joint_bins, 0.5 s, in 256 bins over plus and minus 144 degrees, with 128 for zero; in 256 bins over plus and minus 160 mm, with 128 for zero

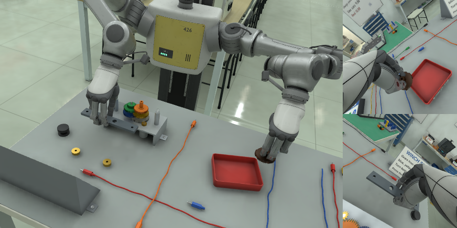R joints 124 46 -117 108 78 -53 96, 697 -60 114, 1 1 -100, 100 -7 1, 23, tips 16 32 134, 25 72 135, 6 71 135, -11 45 61. L joints 67 83 -49 108 78 -70 38, 673 404 128, 0 0 -100, -100 10 0, 9, tips 16 -37 134, 26 -63 136, 7 -61 135, -11 -46 63. Torso joints 494. Camera 1286 244 648, -78 -15 -61, -27 96 11

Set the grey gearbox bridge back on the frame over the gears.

135 129 131 140 131 123 138 21 127 127 128 128 128 128 128 128 128 128 129 128 128 128 128 128 128 128 128 0 128 128 128 128 128 128 128 128 128 128 128 128 128
